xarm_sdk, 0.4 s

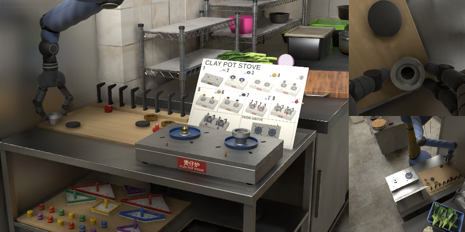R 736 -340 836, -1 0 -100, -55 84 0, 57, tips 0 -41 176, 15 39 178, -15 39 178. Base. Camera -1323 -909 1450, 96 4 -29, 4 -100 -2
arm.set_servo_cartesian([735.9, -340.1, 836.0, 179.7, -0.4, -146.9])
arm.set_gripper_position(319)
arm.move_thumb(0.0, -40.7, 176.1)
arm.move_index(15.2, 38.6, 178.0)
arm.move_middle(-15.2, 39.3, 177.6)
base.move(0.0, 0.0, 0.0)

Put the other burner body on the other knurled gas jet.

arm.set_servo_cartesian([735.3, -341.2, 835.3, 179.8, -0.3, -147.0])
arm.set_gripper_position(271)
arm.move_thumb(0.0, -37.1, 176.1)
arm.move_index(15.2, 35.7, 178.5)
arm.move_middle(-15.2, 35.9, 177.7)
